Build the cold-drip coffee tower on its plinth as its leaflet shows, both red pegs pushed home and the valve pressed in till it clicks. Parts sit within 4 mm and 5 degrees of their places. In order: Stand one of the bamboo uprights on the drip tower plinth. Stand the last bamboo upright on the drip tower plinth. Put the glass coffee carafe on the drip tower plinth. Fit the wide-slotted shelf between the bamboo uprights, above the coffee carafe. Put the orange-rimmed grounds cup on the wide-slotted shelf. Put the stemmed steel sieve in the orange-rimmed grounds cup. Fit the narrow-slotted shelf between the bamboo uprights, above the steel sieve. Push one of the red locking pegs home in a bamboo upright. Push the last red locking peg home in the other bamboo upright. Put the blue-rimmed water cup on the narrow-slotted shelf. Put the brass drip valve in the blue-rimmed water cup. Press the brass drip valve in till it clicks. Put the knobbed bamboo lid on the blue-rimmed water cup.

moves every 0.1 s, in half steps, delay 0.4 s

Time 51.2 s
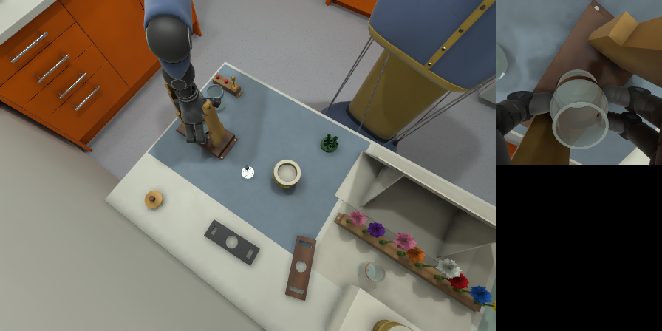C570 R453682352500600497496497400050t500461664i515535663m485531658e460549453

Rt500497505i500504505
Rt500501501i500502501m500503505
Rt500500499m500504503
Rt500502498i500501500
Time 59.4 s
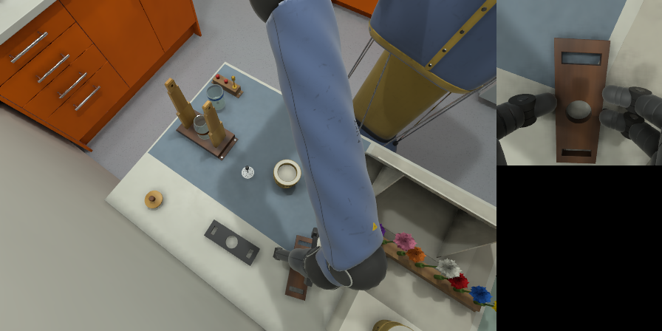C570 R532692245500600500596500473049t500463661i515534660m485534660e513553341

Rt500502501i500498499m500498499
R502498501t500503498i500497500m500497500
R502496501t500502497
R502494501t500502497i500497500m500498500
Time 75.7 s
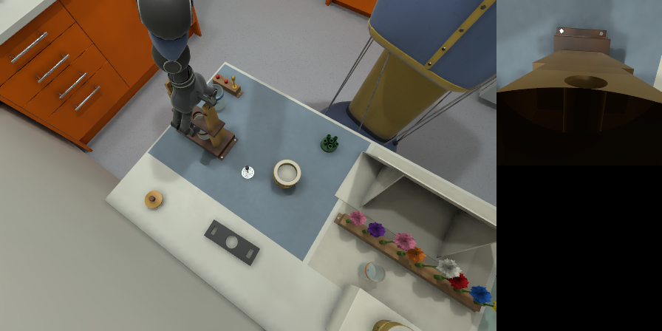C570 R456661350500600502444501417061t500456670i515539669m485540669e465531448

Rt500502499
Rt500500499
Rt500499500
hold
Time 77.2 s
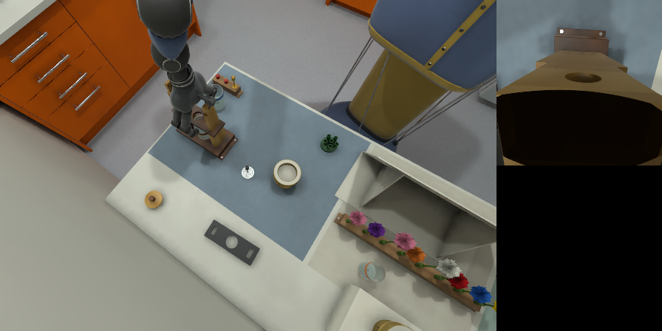C570 R456660350500600502444501417068t500454674i515544675m485544675e465530448

R504410500e516456512
R504400500e519454511
R505394498e520454509
R506394497500500500500e520456509
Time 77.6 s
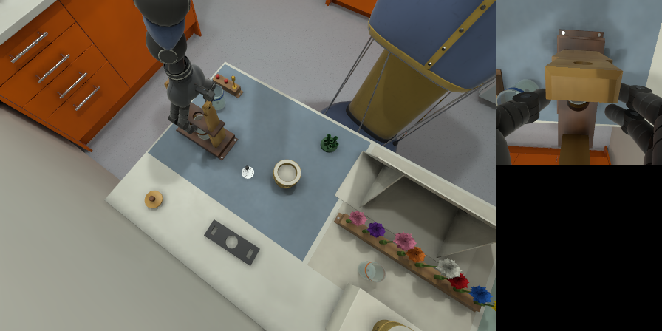C570 R456650349500600501444501417068t500454674i515544675m485544675e466526450

R511402492494494503500e518460521
R520416486487486507500e515470534
R538436473481480510500
R554452457477478512500
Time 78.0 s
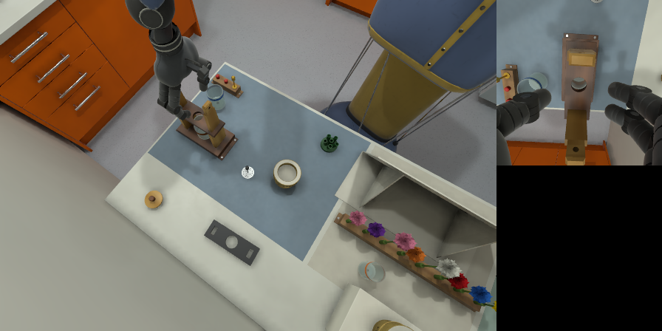C570 R456629349500600501444500417068t500454674i515544675m485544675e471515453

R567464446475476516500
R575474437477476517500e502496508
R582480432479476518500e503492490
R586482429479476518500e503492479
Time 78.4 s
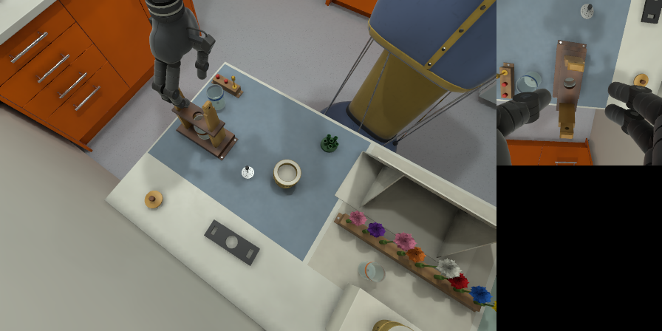C570 R463615343494599487455486412068t500454674i515544675m485544675e474510461

R586486429481478517500e502494469
R584490428481478517500e504492456
R585494426486480517500e506490441
R586494425488480516500e510486430
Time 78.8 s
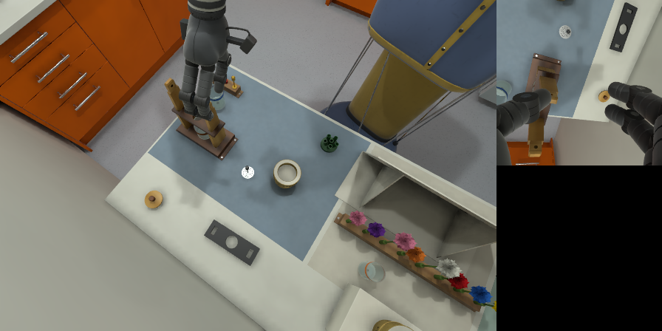C570 R478611328484594471474467409068t500454674i515544675m485544675e475507458

R586496425491480516500e515484421
R585496426494480515500e519482417
R587496427497480514500e525482411
R588496425499480511500e531482405
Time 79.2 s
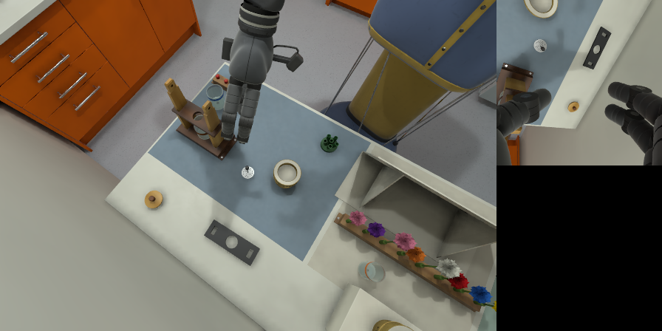C570 R495609312478588459493456410068t500454674i515544675m485544675e477503444

R586498425501482510500e535482401
R583500425504482509500e540486401
R583502425509480508500e546490397
R583502425512480507500e550492399
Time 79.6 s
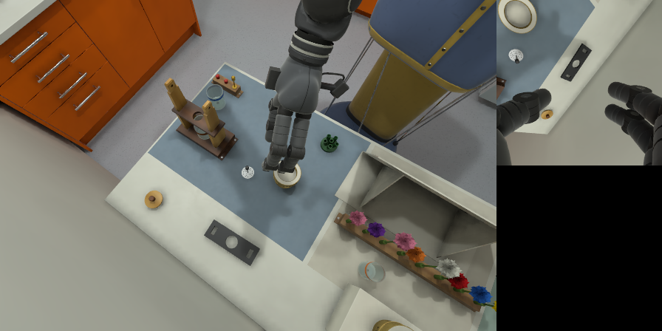C570 R512608296476585454510455411068t500454674i515544675m485544675e484498424

R584502424514480503500e554494400
R586504425516480500500e557500403
R584504424520478497500e558506404
R583508425523478497500e559512403
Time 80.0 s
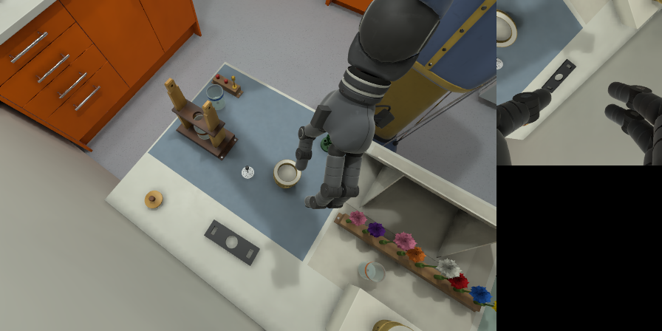C570 R528609280477587456525461411068t500454674i515544675m485544675e494494402

R581508426525478493500e562516402
R578510427525478491500e566522404
R572512433526476490500e565528408
R567514439527478488500e568532412
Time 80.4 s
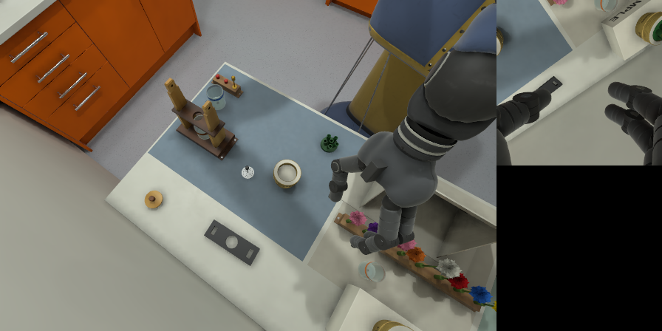C570 R546611264484593466538474411068t500454674i515544675m485544675e507494380

R559514444527480485500e569536415
R554520448528480483500e573542415
R549524454526480482500e576544419
R544526458526480482500
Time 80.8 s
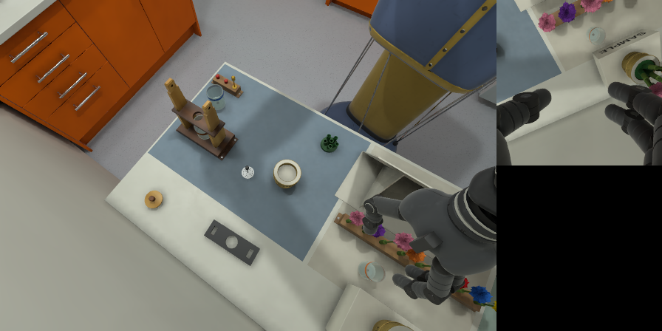C570 R560614250496599484551488415068t500454674i515544675m485544675e522498361

R534528469523482483500
R525528480520486484500
R515524490516490488500
R507516495509492492500
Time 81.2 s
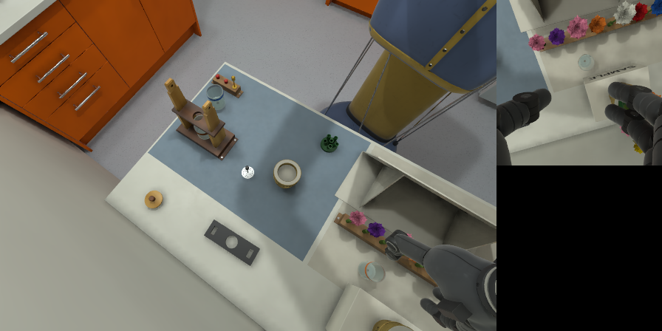C570 R571619240510599504562497422068t500454674i515544675m485544675e538506344

R503508502505496496500
hold
R501498503
hold
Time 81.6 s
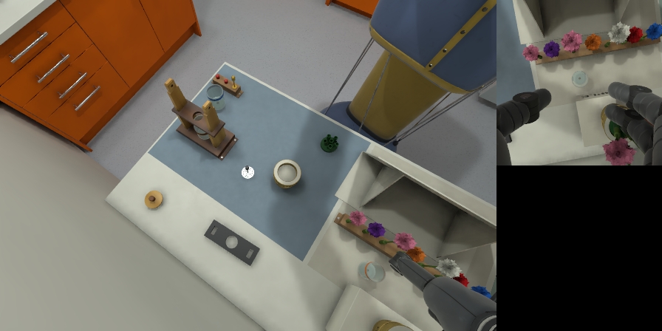C570 R575624237518597517568500427068t500454674i515544675m485544675e549513334

R501500503
R501514507496496503500
R499530513493490505500
R498554520491484508500
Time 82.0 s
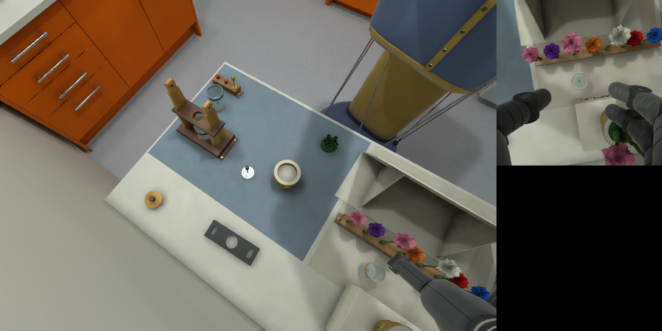C570 R575625237519597518569500427068t500454674i515544675m485544675e550514334

R497572521487482511500
R504590514490486510500e476534493
R509598500493492505500e491550479
R515596490496496503500
